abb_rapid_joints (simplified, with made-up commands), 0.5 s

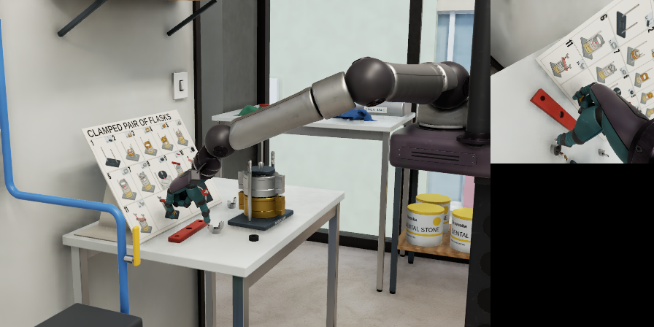R joints -80 85 -62 67 41 34 21, 549 417 44, 6 -31 -95, 98 21 0, 56, tips 15 -2 124, 15 95 126, 6 43 74, -10 40 66, -21 39 59. Torso joints 702. Camera -390 1562 482, 55 -81 -20, -83 -56 0
MoveAbsJ [-80.1,85.4,-62.4,67.2,41.4,34.1,21.3], v10, fine, tool0;
g_MoveTo 55.7;
Set_thumb [14.8,-1.6,124.5];
Set_index [15.3,94.8,125.8];
Set_middle [6.4,43.3,74.0];
Set_ring [-9.7,40.2,65.8];
Set_little [-21.1,39.1,59.4];
Set_torso [702.3];

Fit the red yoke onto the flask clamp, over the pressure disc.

MoveAbsJ [-79.9,86.0,-62.2,66.7,41.4,33.9,21.6], v10, fine, tool0;
g_MoveTo 31.5;
Set_thumb [14.8,13.8,124.6];
Set_index [14.8,80.8,125.9];
Set_middle [6.4,43.5,73.6];
Set_ring [-9.8,40.1,65.8];
Set_little [-21.5,38.7,58.9];
